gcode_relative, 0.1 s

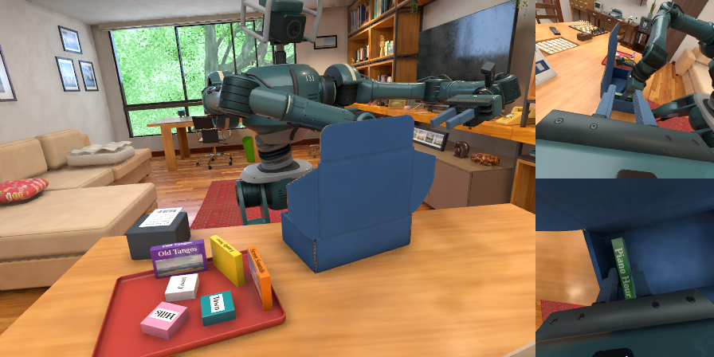R 457 68 71, 26 2 -96, 8 -100 0, 25. L 469 247 266, 7 -95 -30, -100 -7 1, 32. Base. Camera 1052 -361 377, -92 26 -29, 29 95 -7

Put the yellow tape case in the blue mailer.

T1 G91 G1 X-0.5 Y-5.6 Z11.8
